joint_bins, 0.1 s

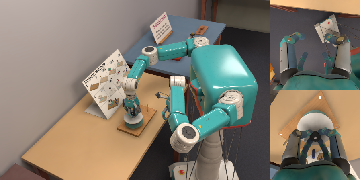R joints 88 18 -72 69 -93 89 -86, 494 3 95, 0 0 -100, 90 -44 0, 22, tips 0 -18 123, 20 0 122, 0 17 123, -16 0 123. L joints 83 58 -51 139 -76 98 27, 292 170 209, 8 -3 -100, 30 -95 5, 69, tips 0 41 123, 41 0 123, 0 -41 123, -41 0 123. Torso joints 445. Base. Camera 481 1189 1216, -1 -78 -62, -100 7 -7

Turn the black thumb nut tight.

128 127 127 127 129 128 102 11 128 128 128 128 128 128 128 128 128 129 128 128 128 129 128 128 128 128 127 142 128 128 128 128 128 128 128 128 128 128 128 128 128 128 128 128
